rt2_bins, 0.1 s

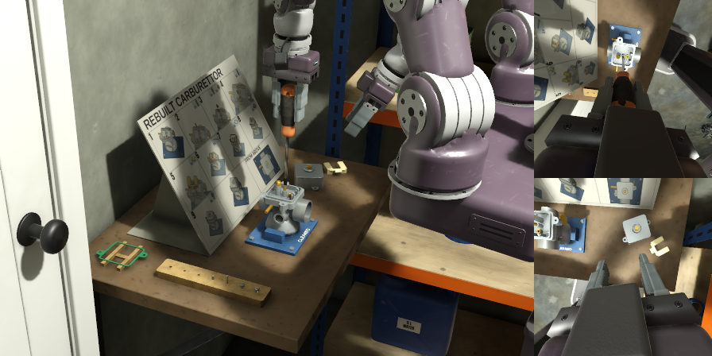R 402 -259 176, 45 22 -87, 43 -90 -1, 51. L 434 -34 275, 0 1 -100, -99 -13 0, 33. Base. Camera -231 1104 852, 46 -74 -48, -84 -54 3

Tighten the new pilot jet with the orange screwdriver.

0 128 128 128 128 128 128 118 129 128 128 128 129 174 193 128 128 128
